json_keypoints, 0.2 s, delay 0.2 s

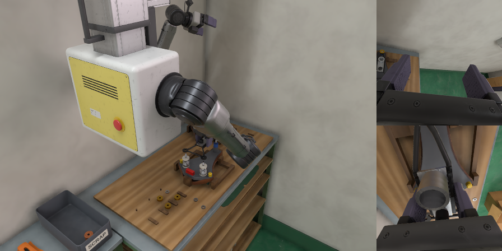R 439 6 195, -1 0 -100, 5 -100 0, 49. L 624 128 691, 82 -42 -39, -20 -85 49, 94. Base. Camera -518 -653 972, 68 53 -51, 61 -79 -1
{"right": {"points": [440.0, 6.7, 315.3, 437.4, 41.0, 195.2, 441.0, -28.1, 195.4]}, "left": {"points": [525.4, 178.9, 737.1, 612.4, 80.2, 718.8, 635.5, 176.8, 662.8]}, "base": [0.0, 0.0, 0.000]}

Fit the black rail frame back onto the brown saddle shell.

{"right": {"points": [445.2, 6.2, 301.8, 444.8, 35.5, 182.0, 445.4, -22.1, 181.7]}, "left": {"points": [525.3, 178.8, 737.0, 612.3, 80.0, 718.7, 635.3, 176.6, 662.6]}}
